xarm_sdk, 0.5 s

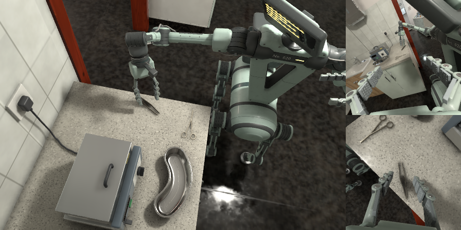R 390 -537 54, 34 23 -91, 56 -83 0, 58. L 322 81 219, 6 -97 -22, -97 -1 -23, 116. Camera 942 -394 918, -50 -3 -87, -18 98 7
right.set_servo_cartesian([390.0, -536.8, 54.0, -179.9, -24.3, 34.0])
right.set_gripper_position(428)
left.set_servo_cartesian([322.2, 80.8, 218.9, -133.8, -71.6, -133.9])
left.set_gripper_position(850)

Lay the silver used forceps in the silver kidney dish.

right.set_servo_cartesian([394.5, -533.9, 36.7, -180.0, -24.5, 35.5])
left.set_servo_cartesian([322.2, 80.9, 218.7, -133.7, -71.6, -134.0])
